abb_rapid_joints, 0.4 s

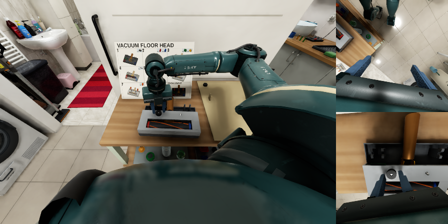R joints 84 53 -87 116 -94 90 87, 405 -206 922, 1 0 -100, -41 -91 0, 35. L joints 139 48 -108 110 -53 98 -121, 364 203 1162, 0 0 -100, 0 100 0, 110. Torso joints 376. Base. Head -34 49. Camera 94 -44 1302, 55 -37 -75, -57 -82 0
T_ROB_R: MoveAbsJ [84.4,53.1,-87.4,116.5,-94.2,89.7,87.4], vmax, fine, tool0;
T_ROB_R: g_MoveTo 35.1;
T_ROB_L: MoveAbsJ [139.4,48.3,-108.0,109.8,-53.4,98.4,-120.9], vmax, fine, tool0;
T_ROB_L: g_MoveTo 110.0;
Set_torso [376.2];
Set_base [0.0,0.0,0.0];
Set_head [-34.4,48.5];

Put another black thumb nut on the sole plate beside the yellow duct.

T_ROB_R: MoveAbsJ [86.2,65.7,-84.5,115.4,-90.9,92.4,45.3], vmax, fine, tool0;
T_ROB_R: g_MoveTo 38.1;
Set_base [-0.1,-0.1,0.0];
